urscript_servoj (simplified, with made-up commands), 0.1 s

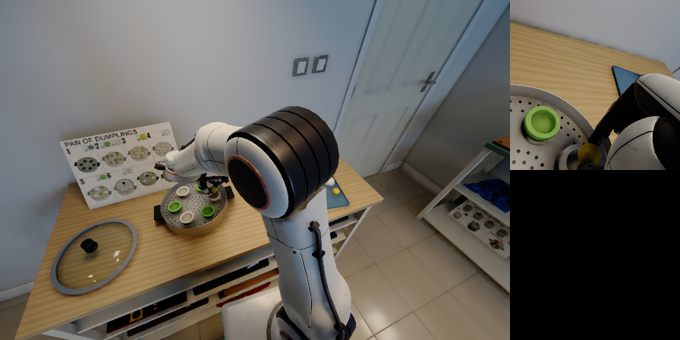R joints -27 15 116 -65 51 87, 598 147 103, 1 0 -100, 80 -60 1, 10, tips 22 47 176, 22 92 178, 9 64 89, -14 61 79, -31 60 72. Torso joints 528. Base. Camera 20 134 748, 69 -21 -70, -29 -96 0
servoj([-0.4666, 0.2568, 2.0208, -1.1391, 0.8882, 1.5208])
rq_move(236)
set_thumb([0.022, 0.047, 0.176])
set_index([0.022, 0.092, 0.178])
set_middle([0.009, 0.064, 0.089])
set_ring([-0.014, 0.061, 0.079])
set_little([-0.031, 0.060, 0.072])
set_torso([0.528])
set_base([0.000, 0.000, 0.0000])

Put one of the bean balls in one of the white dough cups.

servoj([-0.4709, 0.2756, 2.0381, -1.1638, 0.8634, 1.5748])
rq_move(255)
set_thumb([0.022, 0.053, 0.174])
set_index([0.022, 0.087, 0.176])
set_little([-0.030, 0.059, 0.072])
set_base([0.000, 0.000, -0.0001])
